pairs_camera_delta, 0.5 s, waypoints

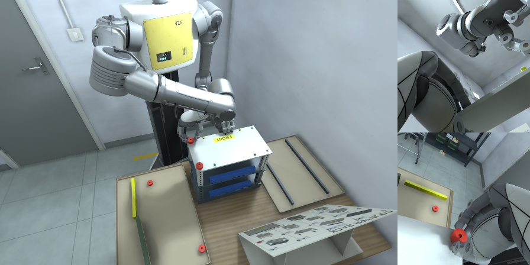R -31 24 820, 2 71 71, -100 -2 5, 17, tips 16 35 134, 26 69 135, 7 66 135, -11 45 63. L 116 0 844, 28 74 -61, 0 64 77, 25, tips 11 -2 133, 22 -42 120, 5 -43 116, -11 -41 115. Base. Camera 871, -2 -71 -71

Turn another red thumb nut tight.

R: position x=+4 y=-1 z=+1 rotation rx=+0.0 ry=-6.3 rz=-6.2 grip=-15 thumb thumb_x=+3 thumb_y=+27 thumb_z=-10 index index_x=-3 index_y=-15 index_z=-5 middle middle_x=-1 middle_y=-13 middle_z=-5 ring ring_x=+0 ring_y=+2 ring_z=-3 | L: position x=+0 y=+0 z=+0 rotation rx=-0.1 ry=-0.1 rz=+0.1 grip=-1 thumb thumb_x=+0 thumb_y=+1 thumb_z=+0 index index_x=+0 index_y=+1 index_z=+0 middle middle_x=+0 middle_y=+0 middle_z=+0 ring ring_x=+0 ring_y=+1 ring_z=-2 | base forward=+0 left=+0 turn_left=+0.0
